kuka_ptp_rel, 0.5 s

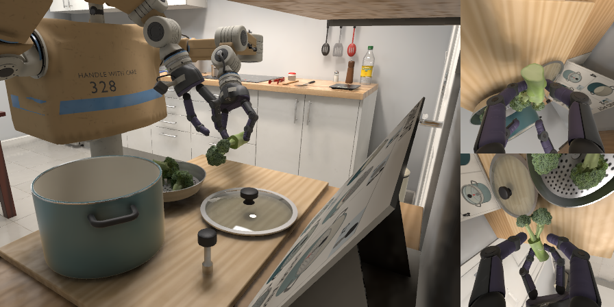R joints 133 0 -113 105 -59 4 29, 441 -38 152, 48 10 -87, -86 25 -45, 33, tips 0 -26 146, 0 24 147. L joints 94 25 -82 109 -64 -22 -10, 476 39 113, 48 -46 -75, 87 15 46, 21, tips 0 17 145, 0 -21 146. Torso joints 455. Base. Camera 870 -644 341, -50 80 -32, 85 53 2

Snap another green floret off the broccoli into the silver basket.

R: PTP_REL {A1 2.95, A2 -4.27, A3 1.68, A4 1.96, A5 -2.20, A6 -0.57, A7 -0.21}
R: GRIP(34.2)
L: PTP_REL {A1 -2.70, A2 -0.31, A3 4.21, A4 -19.03, A5 -2.16, A6 26.61, A7 -0.61}
L: GRIP(6.8)
